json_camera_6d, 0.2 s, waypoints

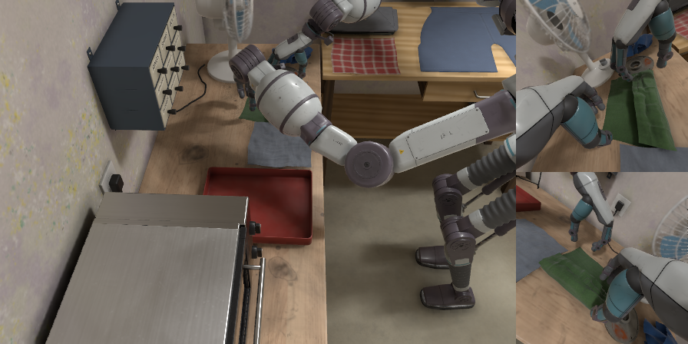R 101 -329 1605, -1 71 71, -100 2 -3, 65, tips 21 15 153, 29 101 155, 6 101 154. L -29 -244 1532, 5 66 75, 29 71 -65, 51, tips 22 -22 153, 30 -93 155, 6 -94 154. Base. Camera 1855, -4 -67 -74
{"right": {"position": [0.101, -0.329, 1.605], "rotation": [0.040, 0.707, -0.706, -0.999, 0.023, -0.034], "gripper": 0.065, "thumb": [0.021, 0.015, 0.153], "index": [0.029, 0.101, 0.155], "middle": [0.006, 0.101, 0.154]}, "left": {"position": [-0.029, -0.244, 1.532], "rotation": [0.956, -0.249, 0.154, 0.288, 0.705, -0.648], "gripper": 0.051, "thumb": [0.022, -0.022, 0.153], "index": [0.030, -0.093, 0.155], "middle": [0.006, -0.094, 0.154]}, "base": [0.000, 0.000, 0.000]}

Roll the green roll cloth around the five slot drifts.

{"right": {"position": [0.114, -0.346, 1.615], "rotation": [0.127, 0.678, -0.724, -0.992, 0.071, -0.107], "gripper": 0.066, "thumb": [0.021, 0.014, 0.153], "index": [0.029, 0.101, 0.155], "middle": [0.006, 0.101, 0.154]}, "left": {"position": [-0.033, -0.252, 1.543], "rotation": [0.987, -0.145, 0.064, 0.151, 0.733, -0.663], "gripper": 0.051, "thumb": [0.022, -0.022, 0.153], "index": [0.030, -0.093, 0.155], "middle": [0.006, -0.094, 0.154]}, "base": [0.000, 0.000, 0.000]}
